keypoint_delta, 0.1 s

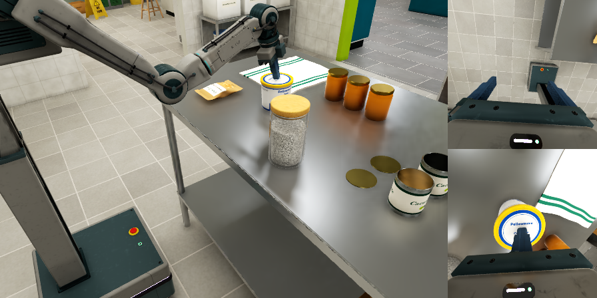R 161 435 1038, 24 96 13, 50 -24 83, 0. L -460 208 1437, 0 100 0, 54 0 -84, 110. Camera 1459, -3 58 81, 100 5 0

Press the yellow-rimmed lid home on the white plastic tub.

R489494497494507468528485537 L503500501500501499500500499
